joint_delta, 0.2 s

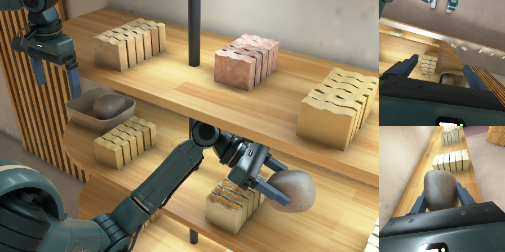R joints 38 -11 16 90 106 81 50, 542 -436 1074, 19 -88 -43, -98 -18 -5, 64. L joints 121 31 -94 100 118 -96 70, 406 95 1222, 0 0 -100, 0 100 0, 110. Torso joints 472. Camera -114 -639 1653, 69 48 -54, 57 -82 0

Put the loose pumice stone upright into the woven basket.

R459507435532486493527490 L500499500499500500500500
